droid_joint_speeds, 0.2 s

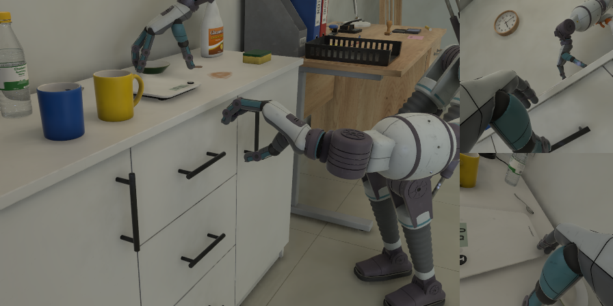R joints 109 39 -94 101 -136 67 -107, 812 -90 843, 0 0 -100, 100 0 0, 119, tips 21 -14 152, 30 130 154, 6 130 155. L joints 29 20 10 90 115 -54 -91, 707 280 746, 62 -60 -51, -36 36 -86, 76, tips 21 -10 153, 30 -106 155, 6 -107 154. Torso joints 411. Camera 1046 1302 1125, -27 -89 -36, -96 29 1

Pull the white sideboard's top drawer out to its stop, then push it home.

[0.00, 0.00, 0.00, 0.00, 0.00, 0.00, 0.00, 0.00, 0.000, 0.000, 0.000, 0.000, 0.000, 0.000, 0.000, 0.000, 0.000, -0.02, 0.02, 0.02, 0.06, 0.00, 0.01, 0.04, 0.20, 0.000, 0.034, 0.000, 0.000, -0.035, 0.000, 0.000, -0.035, 0.000, 0.000]
